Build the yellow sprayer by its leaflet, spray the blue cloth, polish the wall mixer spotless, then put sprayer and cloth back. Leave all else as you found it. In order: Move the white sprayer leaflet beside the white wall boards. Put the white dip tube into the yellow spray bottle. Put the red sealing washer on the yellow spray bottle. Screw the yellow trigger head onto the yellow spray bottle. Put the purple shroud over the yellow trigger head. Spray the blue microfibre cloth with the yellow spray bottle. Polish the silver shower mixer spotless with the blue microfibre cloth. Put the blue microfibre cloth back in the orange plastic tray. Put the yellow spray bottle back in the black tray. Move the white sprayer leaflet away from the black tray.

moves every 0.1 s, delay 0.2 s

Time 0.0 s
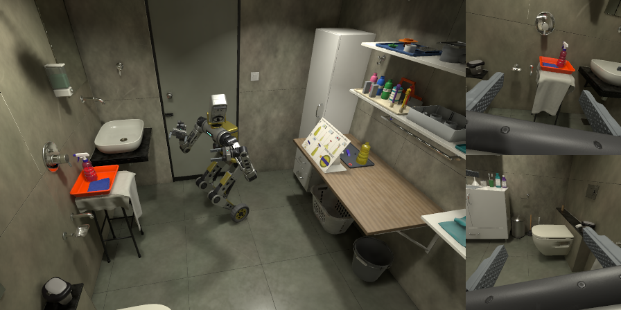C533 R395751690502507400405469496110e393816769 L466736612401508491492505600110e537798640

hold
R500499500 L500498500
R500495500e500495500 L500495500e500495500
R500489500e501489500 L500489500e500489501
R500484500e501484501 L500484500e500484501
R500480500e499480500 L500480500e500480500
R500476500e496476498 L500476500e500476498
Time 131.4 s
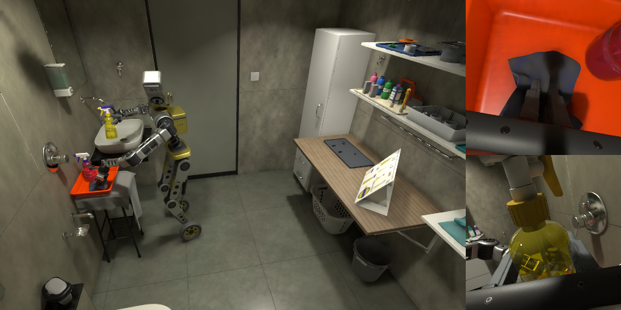C533 R277708674493491401400500507060e301733795 L253807622446584495491500600012e344733598

L500500500500500500535
hold
hold
hold
hold
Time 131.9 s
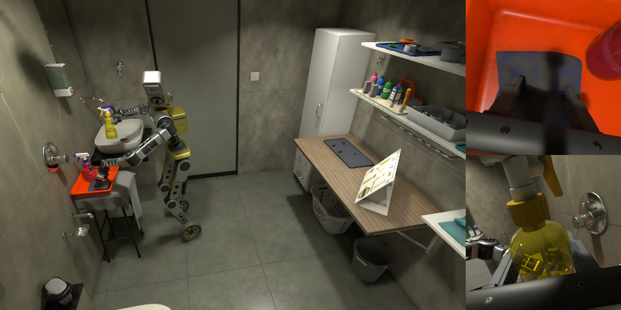C533 R277708674493491401400500507060e301733795 L253807622446584495491500600060e344733598

hold
L500499500
L500494500
L500486500
L500475499500500501500
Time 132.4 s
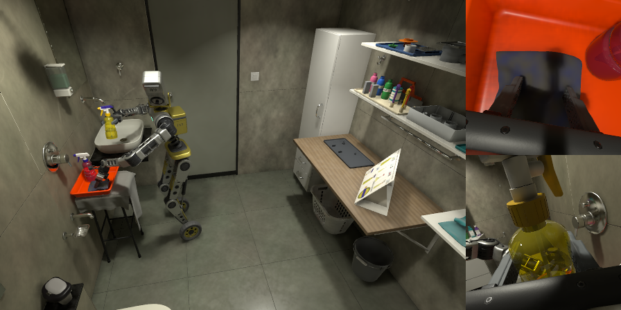C533 R277708674493491401400500507060e301733795 L253807622446584495491500600060e344733597

L502467497500500502500
L506459492500501505500e512480478
L509455488500501507500e519479474
L512453484500501510500e526481472
L514453483500502511500
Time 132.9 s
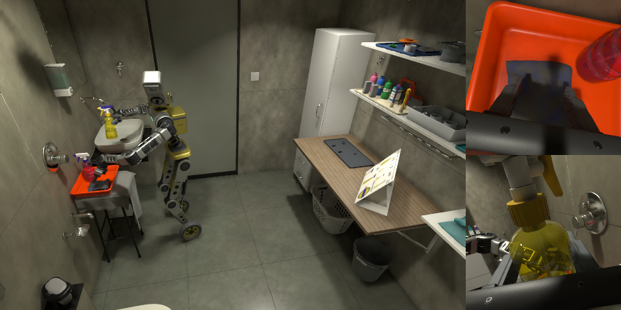C533 R277708674494491401400500506060e301733795 L255790620442581496492500600060e349724588

L515452481500503512500
L515452481500502512500
L516452481500502513500
L516452482500502513500e537485483
L515452481500502512500e535483486
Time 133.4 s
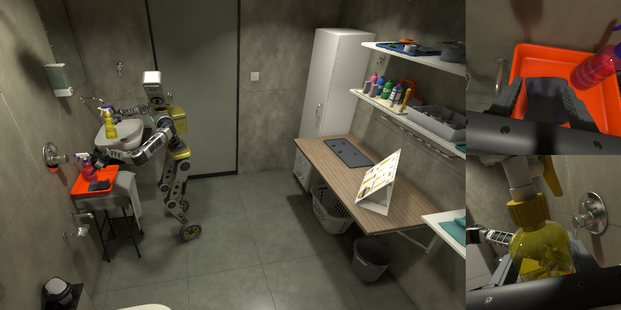C533 R277708674494491401400500506060e301733795 L263764610426567498496499600060e367716575

L515452481500502512500e535484489
L515452481499503512500
L516451481499503512500
L516451481500502513500
L516452482500502513500
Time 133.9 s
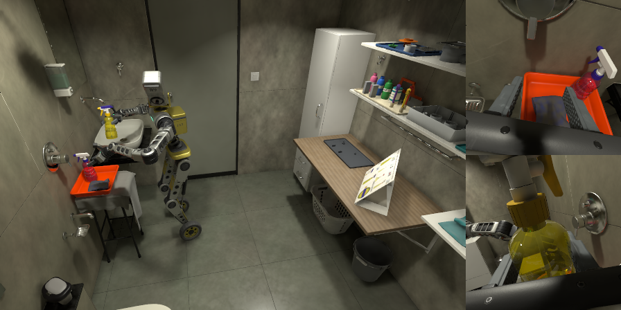C533 R277708674493491401400500507060e301733795 L271738600413548501500499600060e387708569

L516451482500502512500
L516451482500502512500
L516455482500502512500
L514461484500502510500
L510471489500501507500
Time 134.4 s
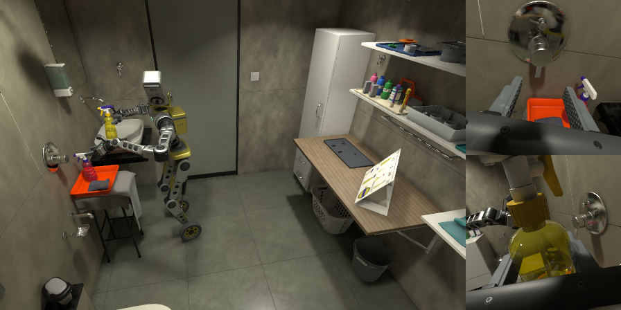C533 R277708674494491401400500506060e301733795 L280712590404527504504500600060e403704569

L506482493500501505500
L502492497
hold
L500500500
hold
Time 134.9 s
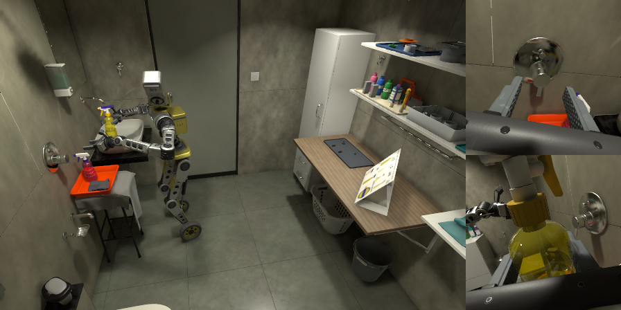C533 R277708674493491401400500507060e301733795 L284701586402517506506500600060e408702570

L501501500
L504502501499501498500
L508505502499502495500
L515508504499503492500
L521511506498505489500
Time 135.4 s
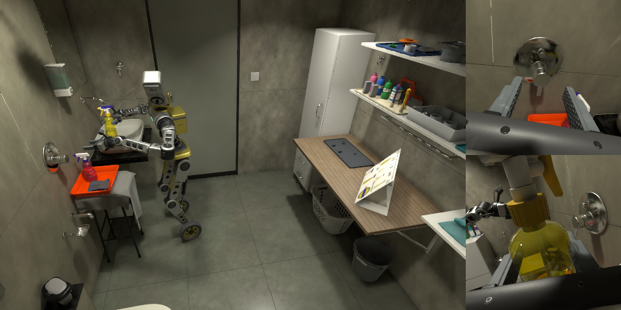C533 R277708674493492401400500507060e301733795 L285702586402520507507501600060e409702570

L526513509497507487500
L528514509497507485500
L530515509497508484500
L530515509498508484500
L527514508498507486500
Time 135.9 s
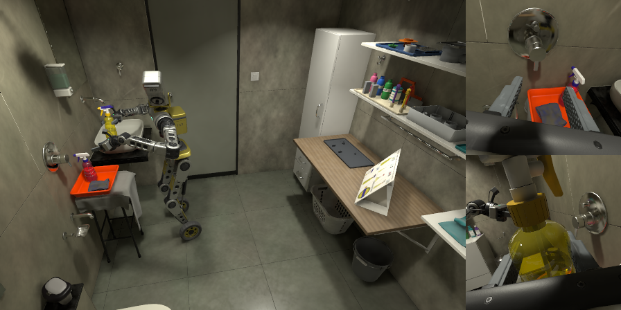C533 R277708674493491401400500507060e301733795 L297708590410542515518502598060e417701572

L523512507498506488500
L517508505498504491500
L511505503499502494500
L505503501
L501501500500501499500
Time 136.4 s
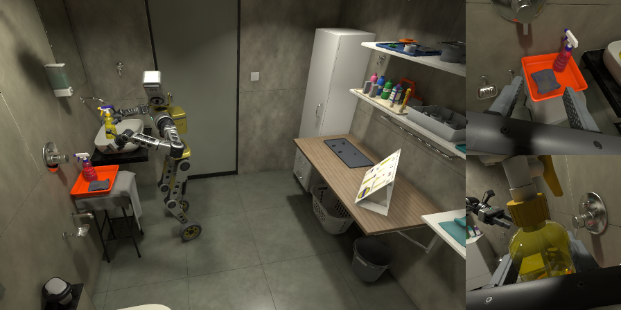C533 R277708674493491401400500507060e301733795 L309714594423560522528501596060e421701573

hold
hold
hold
B497500505
B493500512
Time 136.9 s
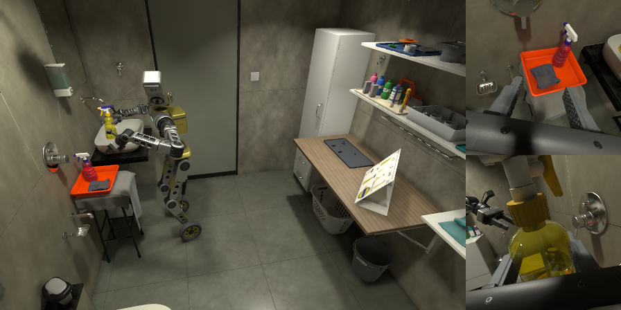C533 R277708674493492401400500507060e301733795 L310715594425562523529500596060e420701573

B489500520
L502499500 B484500528
B480499536
R501499500 B476499543
R501499500 B472499550
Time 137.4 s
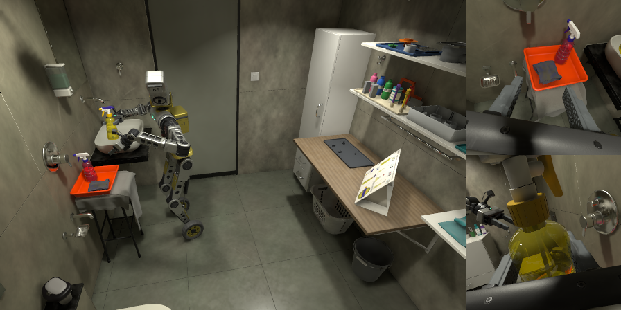C533 R283708670500492400400500500060e299733791 L322715592423562518523500597060e437701580

L501500500500499500500 B468498556
B465498562
R501499501 B462498568
R501499500 L501500500 B460497572
B458497576
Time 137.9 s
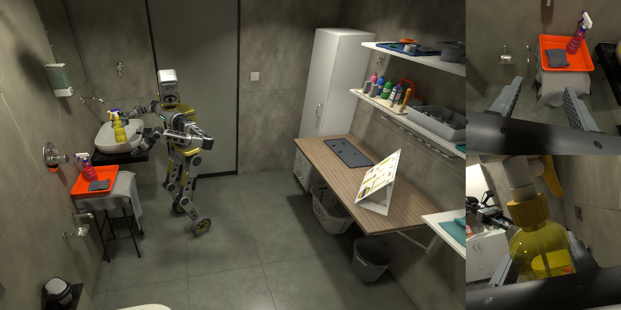C533 R305708659521491403402500479060e296733781 L360715591421562501501500600060e476701605

B456497579
B455497582
B454496583
B453496584
B453496584
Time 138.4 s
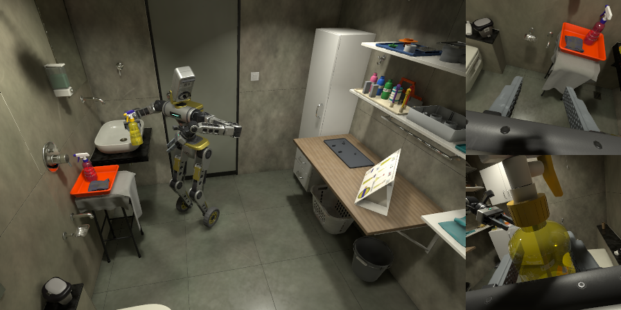C533 R340708652548491413412500452060e295733765 L411715602424562478472500596060e519701651

B453497583
B454497582
B456497579
B458496576
B460497572
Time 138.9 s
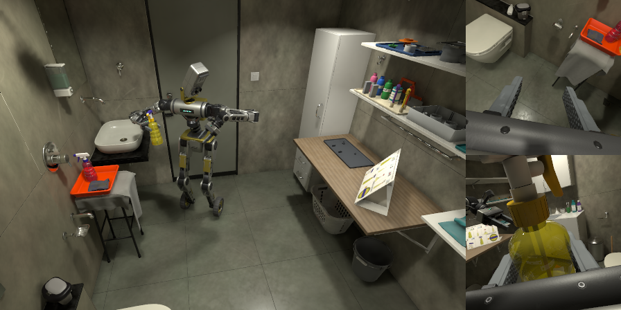C533 R376708656572491432431500427060e299733750 L460715631435562456444500583060e547701709

B462498568
B465498563
B468498558
B472499551
L499500499 B476499544
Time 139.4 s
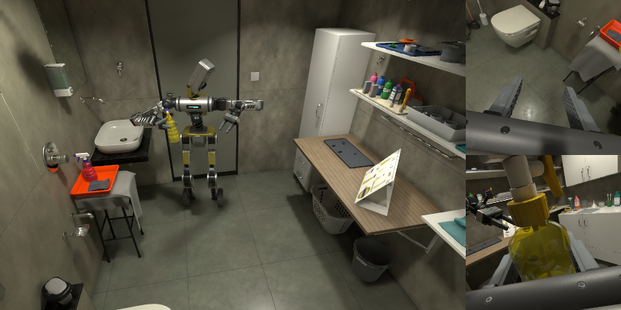C533 R404708668587491452452500412060e305733739 L491715665448562441425500566060e556701761

B479499537
L499500499 B483500529
R498499500 B488500521
B493500513
L499500498500501500500
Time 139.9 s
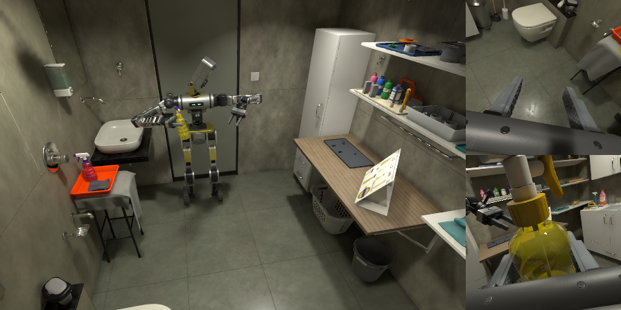C533 R418707678593491465465500406060e309733735 L504715687457562434416500555060e555701788

L499500499 B502500503
B507500505
B511500510
B515500513
B520500517
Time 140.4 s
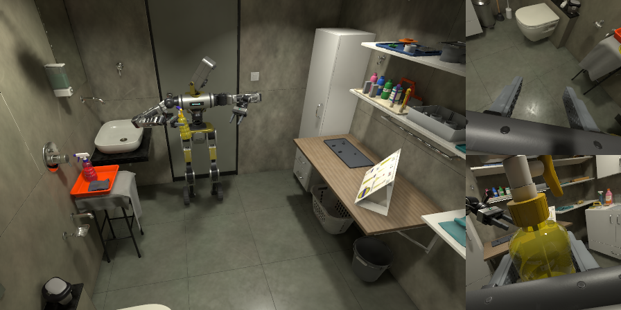C533 R420707677594491468467500405060e311733730 L507715688458561433415500553060e556701789

B525501521
B529501525
B533501528
B538501532
L500500500 B542501535
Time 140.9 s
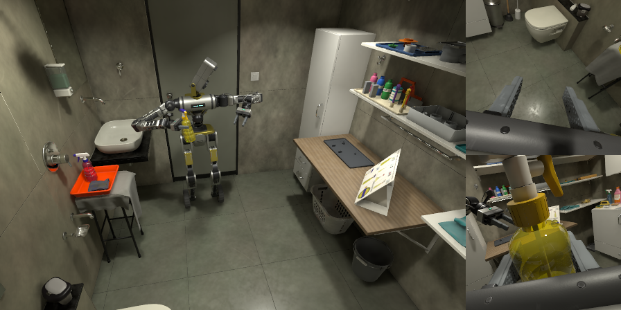C533 R430708666596492474474500404060e316733714 L515715683463562431412500548060e557701787

R501500499 B545501538
R501500500 B549502541
B552503545
B556503548
B559503550
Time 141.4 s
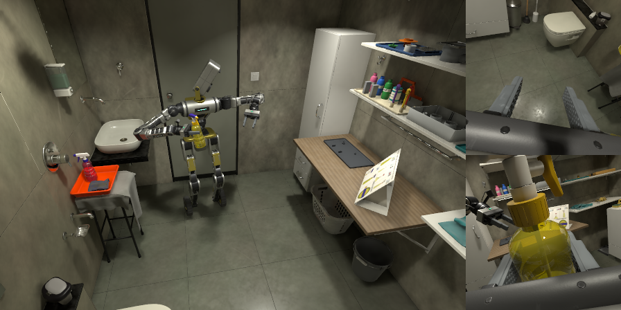C533 R454708643599491489489500401060e338733669 L536715673474561426406500534060e563701782

L501500500 B562503552
B564503554
B566503556
L500500501 B568503558
B571504560
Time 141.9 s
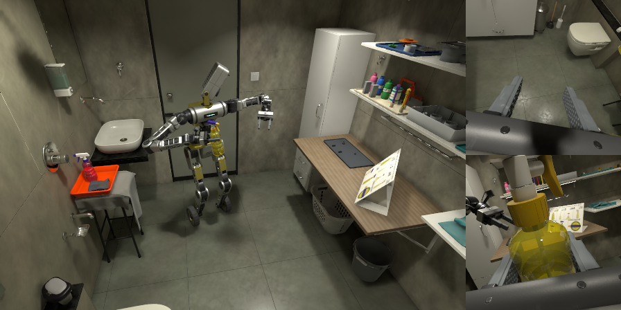C533 R491708620599491508508500400060e372733622 L565715665488562422401500515060e570701777

B573504562
B574504563
B574504563
R500499501 L500500500500499500500 B575505564
B576505564
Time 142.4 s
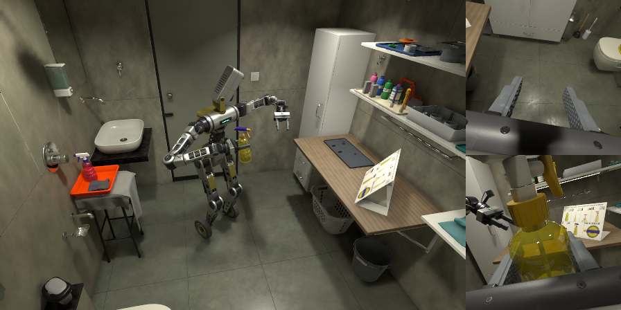C533 R538708603595491530531500405060e422733577 L600715664506562421400500492060e579701773

B577505565
B576504565
B576504565
B575504564
B575505563
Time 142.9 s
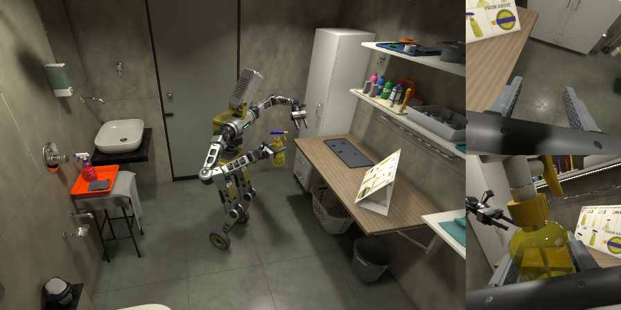C533 R591708597585491552553500415060e485733543 L637715670526562426405500468060e590701772

B573504562
B572504561
B570504559
B568504558
B566503556
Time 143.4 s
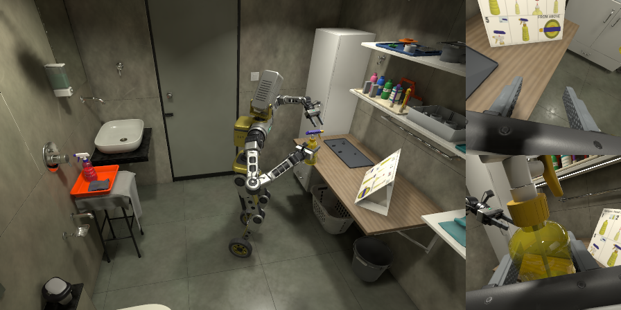C533 R641708603570491571571500429060e550733526 L669715685542562434415500447060e600701773

B564503554
B561503551
B558503549
B554502547
L499500500 B551502544
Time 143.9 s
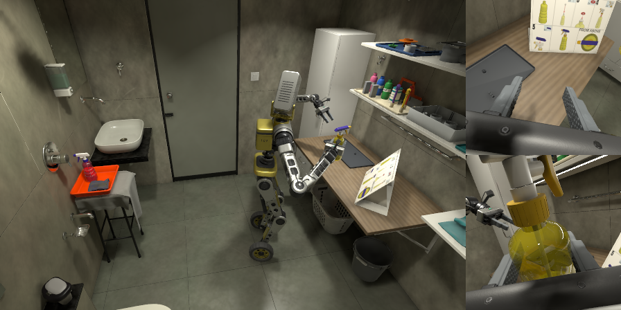C533 R684708617555491583584500445060e609733524 L695715704555562443428500431060e609701776

B548502541
B545501537
B540501534
R499499499 B536501531
B532501527
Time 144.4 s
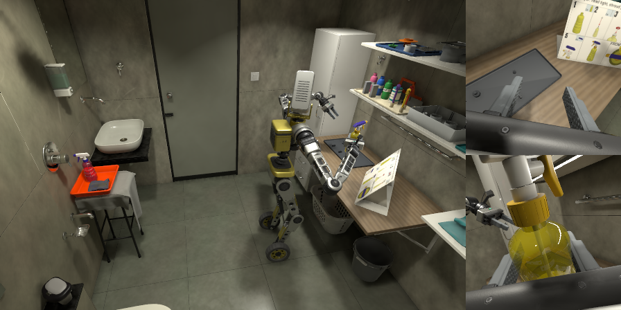C533 R713708634541492591591500459060e652733530 L711715721563562452440500420060e615701779

B528500523
B524500520
R499499499 L500499499500501500500 B519500517
B514501512
B510500508
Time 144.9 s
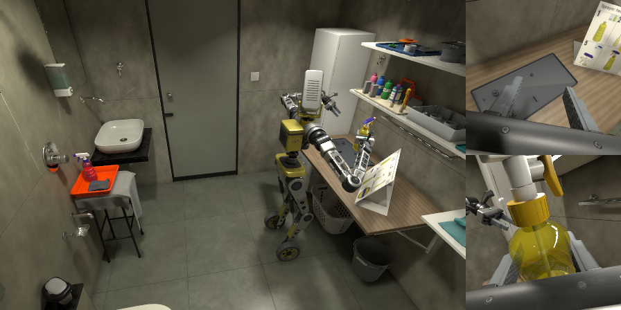C533 R729708646533491594594500467060e676733536 L719715732567562458447500415060e618701781

R499499499 B505500504
hold
hold
L499500500
hold
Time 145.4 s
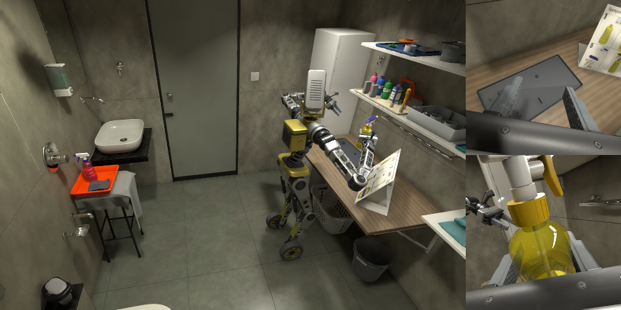C533 R733708649531491595595500469060e679733538 L720715735567562459448500415060e619701782

hold
hold
R504505505500501500500
R509511510499503500500
R513515514498504501500
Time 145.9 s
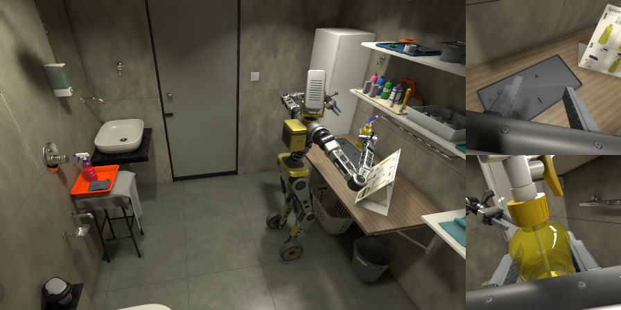C533 R733708649531492595595500469060e680733538 L720715735567562459448500415060e619701782

R515517516498504501500e516503511
R516519518498505501500e512525521
R519525522498506502500e509543533
R525530527497508502500e507551543
R528534530496509502500e504549550
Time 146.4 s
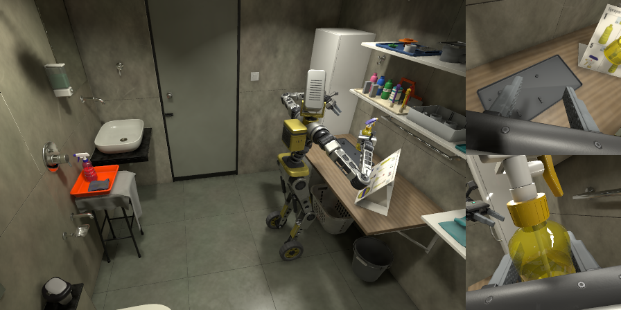C533 R740717658538495592592500462060e687741547 L720715735567562459448500415060e618701782

R528534531496509502500
R528535531497509502500
R528535531497508502500
R527535531496508502500
R527535530496509502500
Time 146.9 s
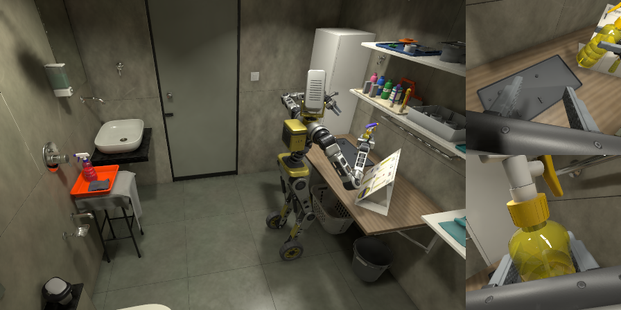C533 R755736674552502585585501448060e689761574 L720715735567562459448500415060e619701782

R522536525497507501500
R516537518497505501500
R509535509e490508518
R503531503e488508510
R500524499500501500500e492505503
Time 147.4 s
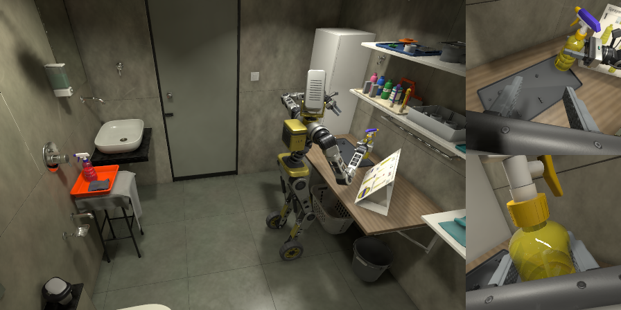C533 R767756687562508578578500438060e686768592 L720715735567562459448500415060e619701782

R500517499e496502499
R500510500e499500499
R500506500e500500499
R500503500
hold
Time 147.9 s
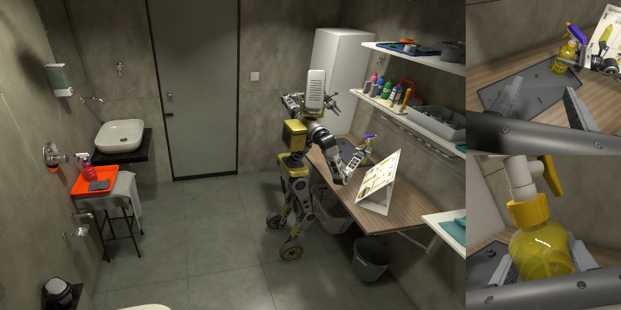C533 R767766687563508578578500437060e684769592 L720715735567562459448500415060e619701782

hold
R500501500500500500540
hold
hold
hold
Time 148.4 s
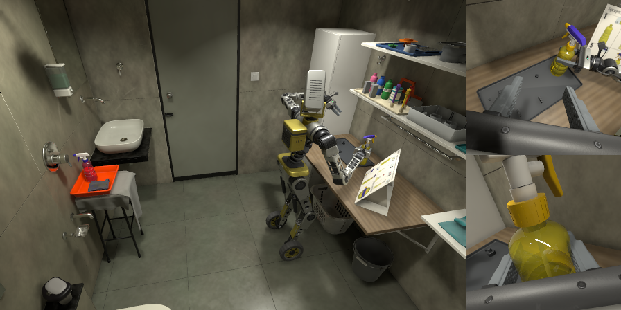C533 R767766687563508578578500437084e684769593 L720715735567562459448500415060e619701782

hold
hold
R499500498
R496499495
R492498489
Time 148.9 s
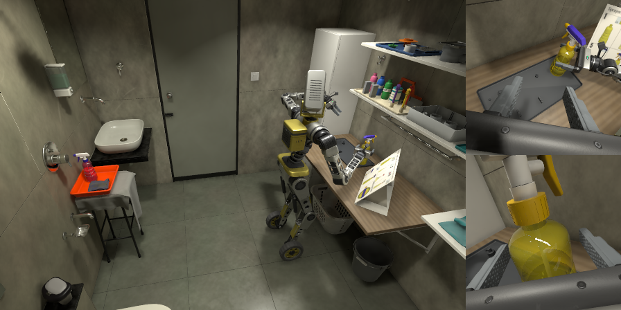C533 R767766687563508578578500437100e684769592 L720715735567562459448500415060e619701782

R485496482
R480495475
R477494471
R478491468500499501500
R483487466499499503500
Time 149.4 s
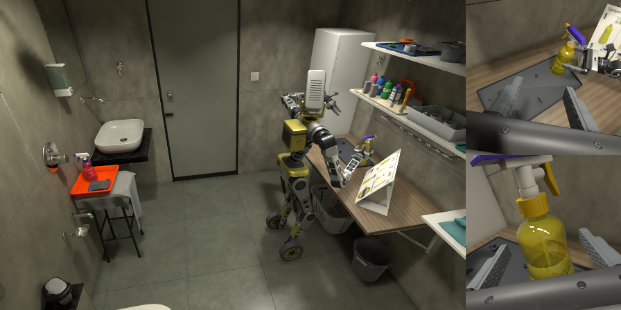C533 R760765678563508577578500437100e675771583 L720715735567562459448500415060e619701782

R490481465497498505500
R497475464496497508500
R502470462496496510500e520468456
R505467460495496511500
R506467460495496512500
